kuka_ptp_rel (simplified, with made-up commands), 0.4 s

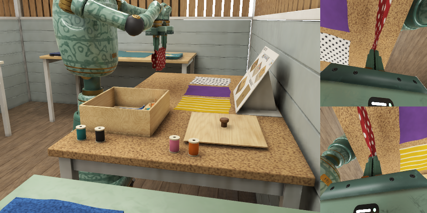R joints 72 0 -73 96 120 -137 52, 375 64 1045, 1 0 -100, 100 -2 1, 2. L joints 72 57 -70 124 121 -120 14, 379 244 1044, 0 0 -100, -100 2 0, 2. Torso joints 404. Base. Camera 782 -1538 1202, -22 93 -29, 97 23 0

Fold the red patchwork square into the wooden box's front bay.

R: PTP_REL {A1 0.03, A2 -0.15, A3 -0.04, A4 -0.16, A5 -0.01, A6 -0.01, A7 0.01}
R: GRIP(1.7)
L: PTP_REL {A1 -0.10, A2 0.14, A3 0.09, A4 0.00, A5 -0.06, A6 0.09, A7 -0.20}
L: GRIP(0.1)
SET_base({forward -0.4, left -114.0, turn_left -0.25})
